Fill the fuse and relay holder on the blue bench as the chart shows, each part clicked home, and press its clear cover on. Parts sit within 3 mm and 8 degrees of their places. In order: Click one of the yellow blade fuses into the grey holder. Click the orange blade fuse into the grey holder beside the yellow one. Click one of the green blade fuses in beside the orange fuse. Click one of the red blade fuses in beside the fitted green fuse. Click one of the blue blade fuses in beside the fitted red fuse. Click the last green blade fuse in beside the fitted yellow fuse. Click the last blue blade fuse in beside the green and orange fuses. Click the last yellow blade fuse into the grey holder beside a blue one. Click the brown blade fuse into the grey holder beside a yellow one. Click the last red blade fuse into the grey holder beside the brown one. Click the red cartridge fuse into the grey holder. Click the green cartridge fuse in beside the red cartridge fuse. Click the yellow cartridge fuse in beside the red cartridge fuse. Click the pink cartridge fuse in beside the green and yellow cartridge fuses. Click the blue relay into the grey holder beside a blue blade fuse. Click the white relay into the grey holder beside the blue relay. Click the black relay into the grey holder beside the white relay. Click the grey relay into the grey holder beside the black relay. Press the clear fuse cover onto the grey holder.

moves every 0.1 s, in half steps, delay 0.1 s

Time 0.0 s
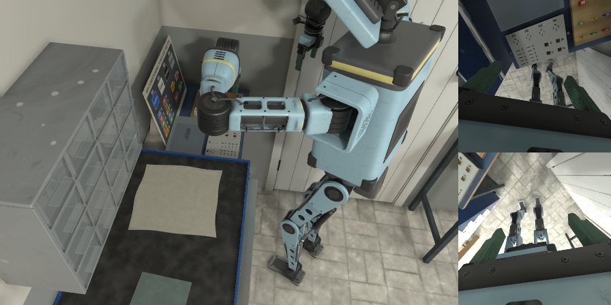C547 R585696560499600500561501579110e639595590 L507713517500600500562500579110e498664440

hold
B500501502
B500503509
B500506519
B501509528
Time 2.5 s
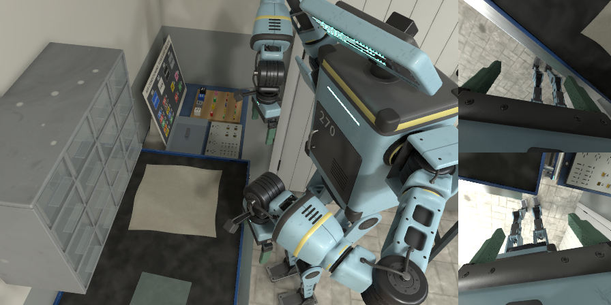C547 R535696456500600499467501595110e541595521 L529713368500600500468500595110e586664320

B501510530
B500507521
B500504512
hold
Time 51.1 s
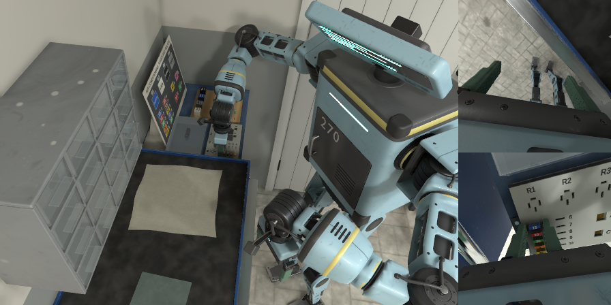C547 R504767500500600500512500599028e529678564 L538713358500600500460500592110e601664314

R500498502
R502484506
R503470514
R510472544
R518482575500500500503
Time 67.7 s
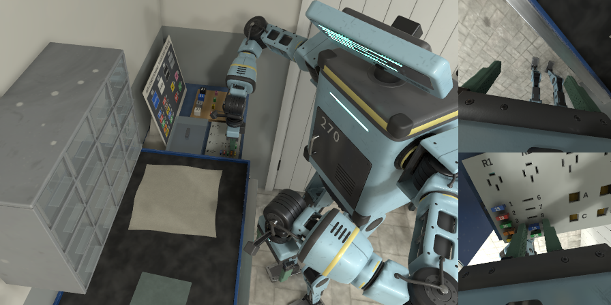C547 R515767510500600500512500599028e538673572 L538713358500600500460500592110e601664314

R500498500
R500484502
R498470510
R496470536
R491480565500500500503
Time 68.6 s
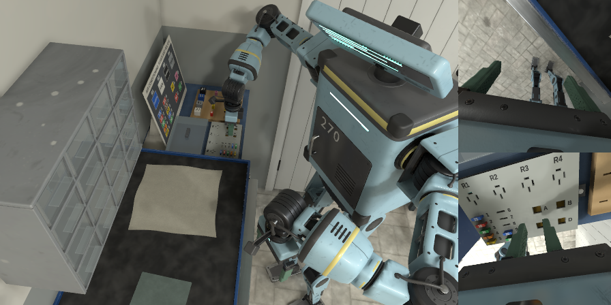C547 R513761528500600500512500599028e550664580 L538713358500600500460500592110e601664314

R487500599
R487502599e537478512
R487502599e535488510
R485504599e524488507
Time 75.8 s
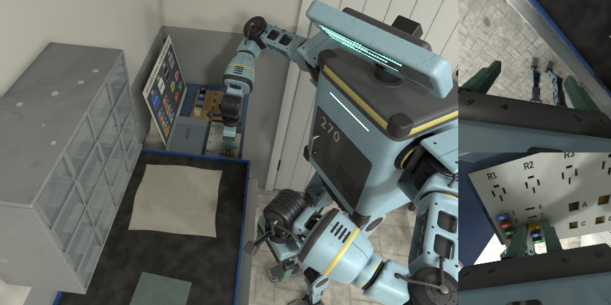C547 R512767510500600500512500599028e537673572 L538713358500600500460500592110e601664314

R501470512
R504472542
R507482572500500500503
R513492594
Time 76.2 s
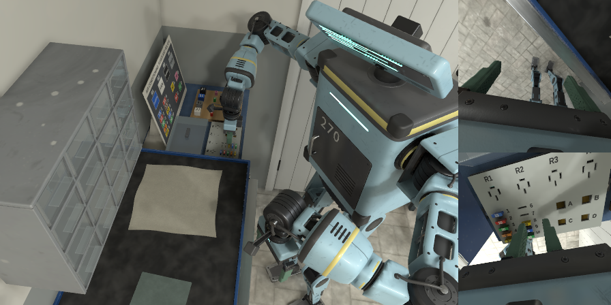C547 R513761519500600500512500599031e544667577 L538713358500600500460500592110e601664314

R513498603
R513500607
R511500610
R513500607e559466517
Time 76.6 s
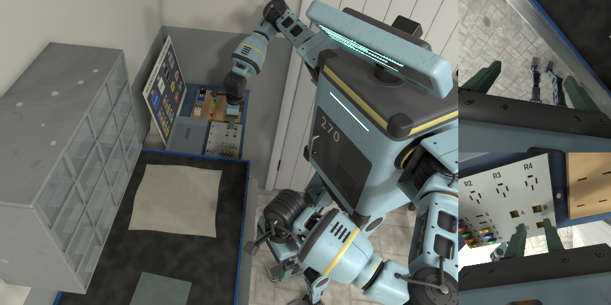C547 R516761542500600500512500599031e559657583 L538713358500600500460500592110e601664314

R511500608
R511500608
R513500609500500500500
R511502610
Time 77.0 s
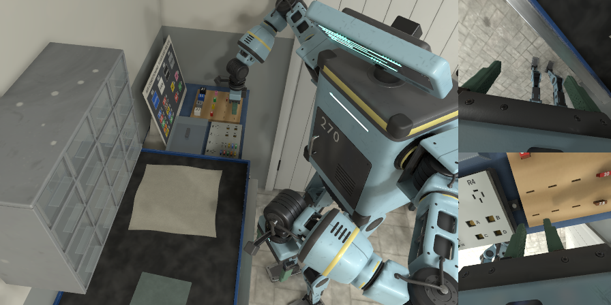C547 R519761565500600500512500599031e569651585 L538713358500600500460500592110e601664314

R511504608e528492505
R511510602
R510516590
R507524562
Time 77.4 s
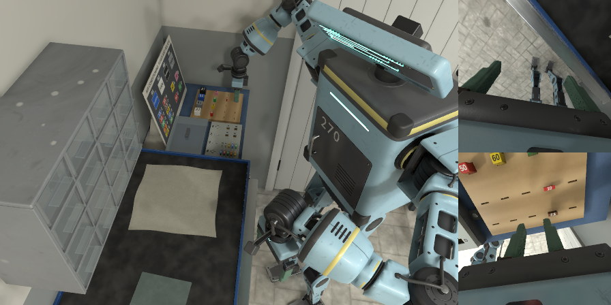C547 R521763587500600500512500599031e573650586 L538713358500600500460500592110e601664314

R504526532
R501518512
R500508504
R500502500
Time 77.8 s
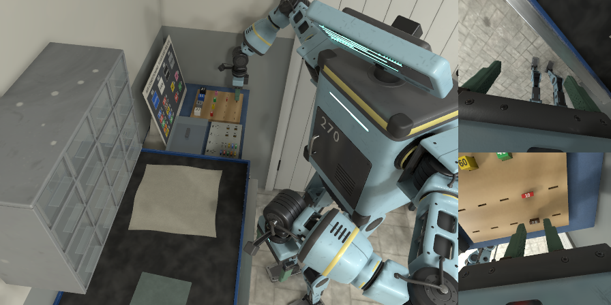C547 R522767591500600500512500599031e571652586 L538713358500600500460500592110e601664314

hold
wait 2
R500510500
R500520500
R500522500
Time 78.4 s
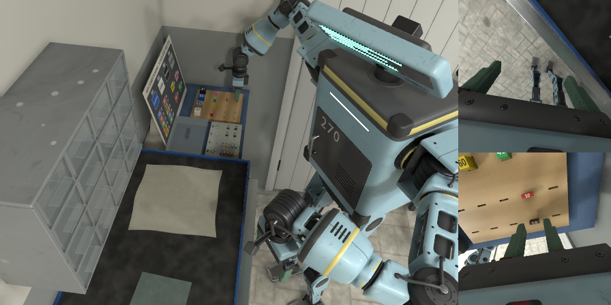C547 R522767591500600500512500599031e570653586 L538713358500600500460500592110e601664314

R500516502
R500510500
R500508500
hold
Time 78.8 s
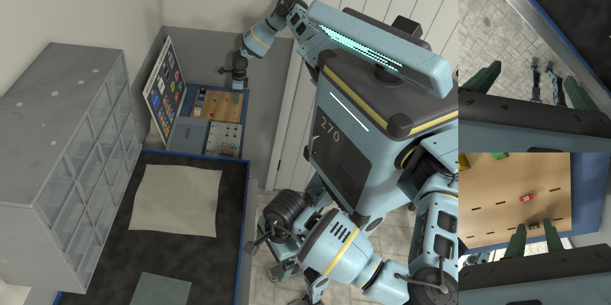C547 R522771591500600500512500599031e568654586 L538713358500600500460500592110e601664314

hold
hold
R500498500500500500469
hold
R500500500
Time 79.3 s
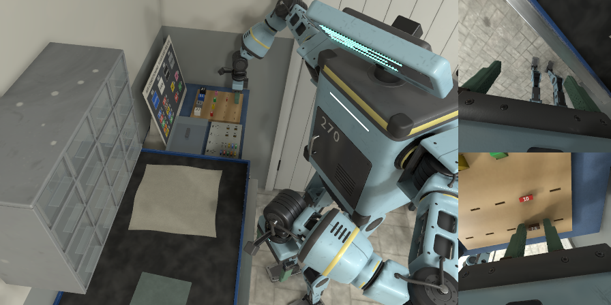C547 R522771592500600500512500599019e567655586 L538713358500600500460500592110e601664314

hold
R500490498
R500470496
R497454478
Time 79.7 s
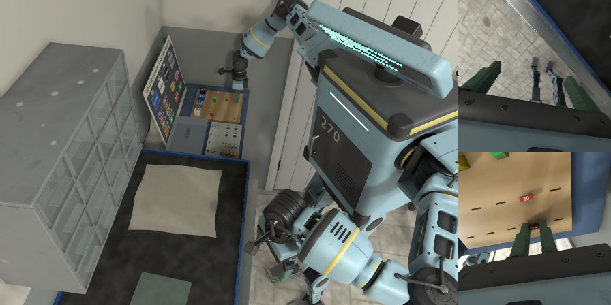C547 R522770591500600500512500599018e569653586 L538713358500600500460500592110e601664314

R492452448
R488464420e510488500
R483482403e494502498
R481494395
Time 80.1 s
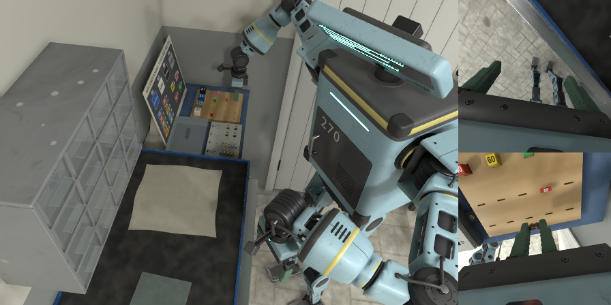C547 R520761579500600500512500599018e571650586 L538713358500600500460500592110e601664314

R483498393
R485500395
R483500391
R483500391
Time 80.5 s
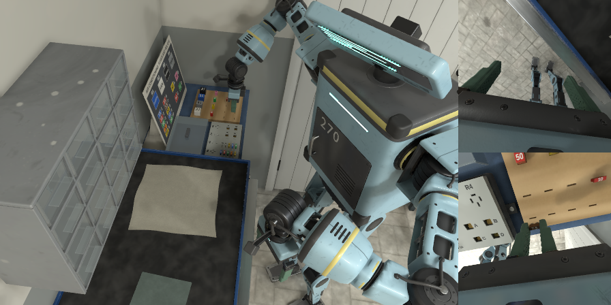C547 R516761556500600500512500599018e563655584 L538713358500600500460500592110e601664314

R483500393
R483500393
R483500393
R483502397
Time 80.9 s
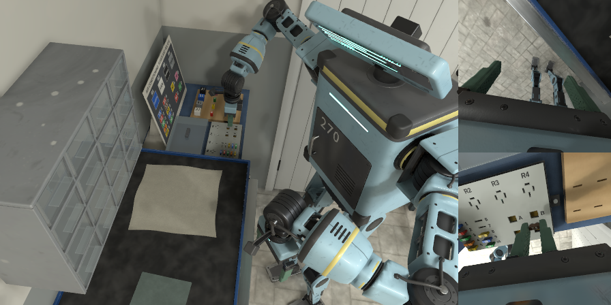C547 R512761532500600500512500599018e550663580 L538713358500600500460500592110e601664314

R483504405
R488508420
R491512444
R494512468
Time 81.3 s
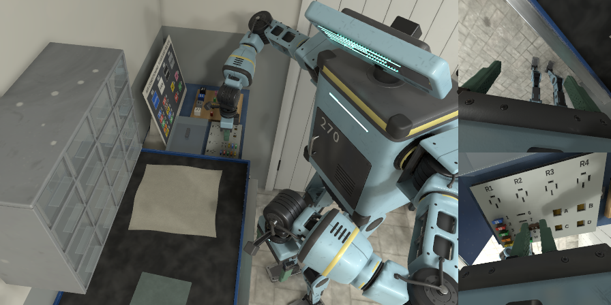C547 R509762513500600500512500599018e539672573 L538713358500600500460500592110e601664314

R499508488
R500504500
R500502502
hold
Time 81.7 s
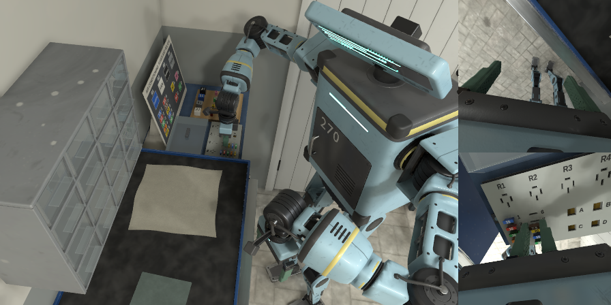C547 R508764511500600500512500599018e538673572 L538713358500600500460500592110e601664314

hold
R500502500
R500506500
R500508500
R500508500
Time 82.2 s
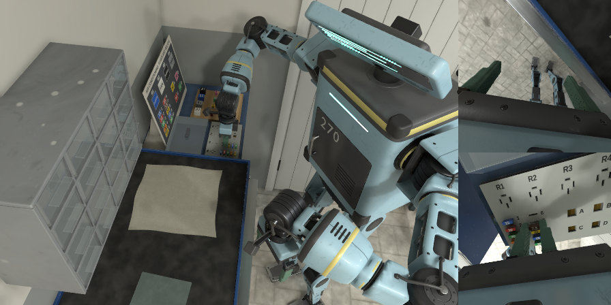C547 R508765511500600500512500599018e537673572 L538713358500600500460500592110e601664314

R500508500
R500510500
R500514500
R500516500
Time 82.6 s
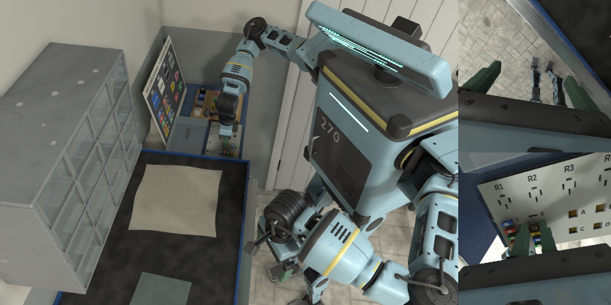C547 R508766511500600500512500599018e537674572 L538713358500600500460500592110e601664314

R500520500
R500520502
R500516502
hold
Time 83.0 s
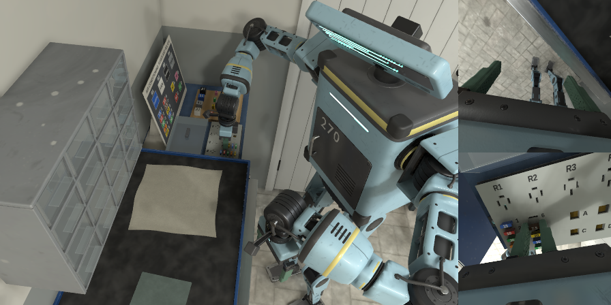C547 R508767510500600500512500599018e537674571 L538713358500600500460500592110e601664314

R500506502
R500500502
R500498502
hold
hold
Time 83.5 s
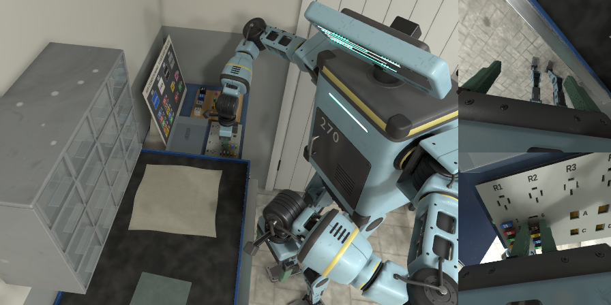C547 R508767510500600500512500599018e537674571 L537713358500600500460500592110e601664313

hold
R500500502500500500510
hold
R500500500
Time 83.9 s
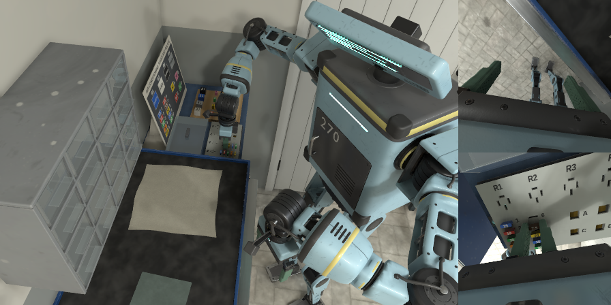C547 R508767511500600500512500599028e537674572 L538713358500600500460500592110e601664314

hold
R500496500
R500482504
R501470512
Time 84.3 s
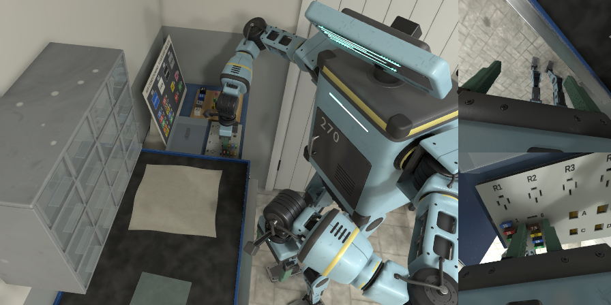C547 R508765511500600500512500599028e538673572 L538713358500600500460500592110e601664313

R500472542
R502482574500500500503
R503492598
R501498606
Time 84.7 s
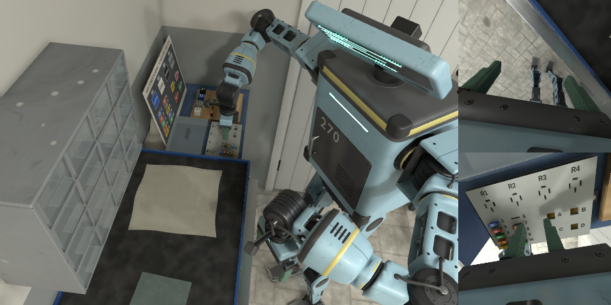C547 R509761525500600500512500599031e547666578 L538713358500600500460500592110e601664314

R501500610e559466527
R501500608e557472523
R499500606e545468516
R503502610e541472512
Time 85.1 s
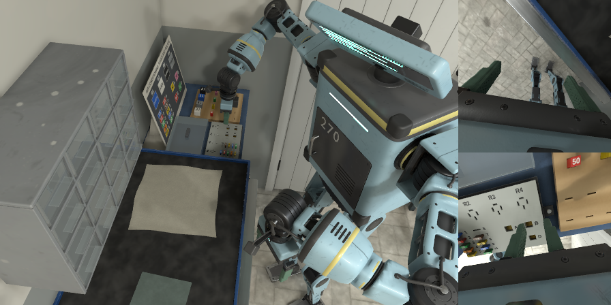C547 R509761548500600499512501599031e558658583 L538713358500600500460500592110e601664314

R501500610
R501500610
R501502608502500500500
R501504608
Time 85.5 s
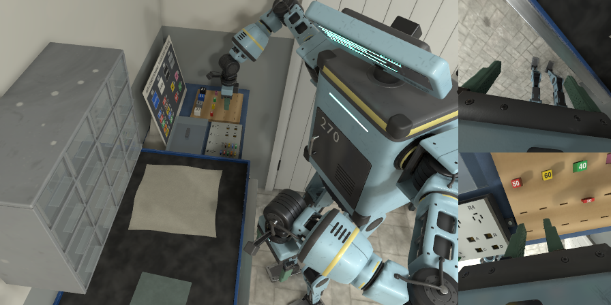C547 R510761572500600500512500599031e565654585 L538713358500600500460500592110e601664314

R501510600
R500516592
R501522562
R502526534
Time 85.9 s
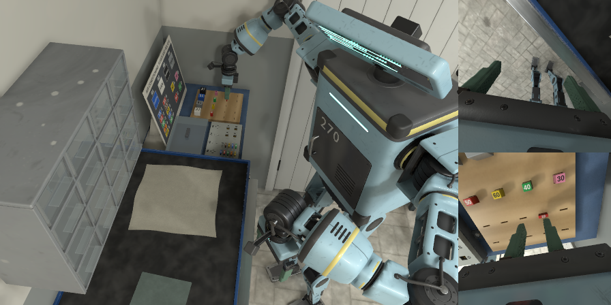C547 R510763590500600500512500599031e565654585 L538713358500600500460500592110e601664314

R499518514
R500508504
hold
hold
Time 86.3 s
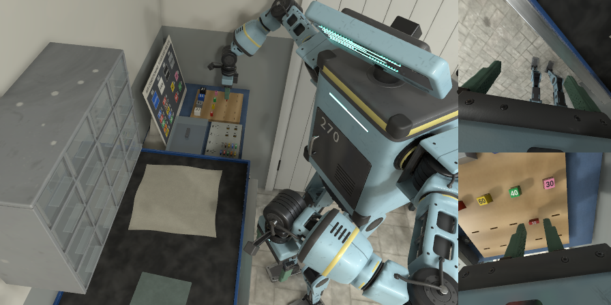C547 R510767593500600500512500599031e563656585 L538713358500600500460500592110e601664314

hold
R498510500
R498520500
R500522500
